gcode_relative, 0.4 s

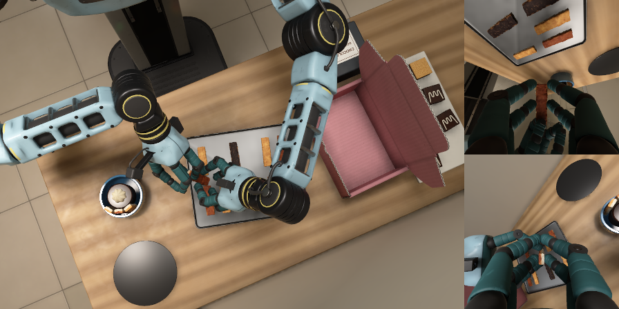R 479 -42 186, 63 8 -77, -55 -65 -52, 0, tips 19 -7 130, 19 5 130, -19 11 131, -19 -11 131. L 497 1 145, -40 -48 -78, 77 -63 -1, 15, tips 19 16 131, 19 -15 131, -19 -16 131, -19 16 131. Base. Camera 572 14 1060, -12 6 -99, 36 93 1

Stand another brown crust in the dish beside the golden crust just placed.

T1 G91 G1 X-1.0 Y-1.4 Z5.1
T2 G91 G1 X2.1 Y2.7 Z2.4 A0.0 B0.0 C0.0 S29.6
T2 M100 (thumb) 0.0 6.3 -0.1
T2 M100 (index) 0.0 -7.1 -0.1
T2 M100 (middle) 0.0 -10.5 0.7
T2 M100 (ring) 0.0 10.2 0.3
